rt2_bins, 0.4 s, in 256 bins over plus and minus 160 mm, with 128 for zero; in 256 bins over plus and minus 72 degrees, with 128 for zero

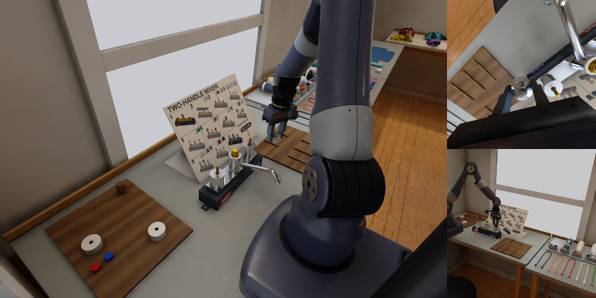R 321 -323 159, 0 -1 -100, 40 92 0, 40. Base. Camera 56 388 655, 45 -65 -61, -81 -59 3

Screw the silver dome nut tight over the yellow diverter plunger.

0 147 163 141 128 129 156 186 128 128 128
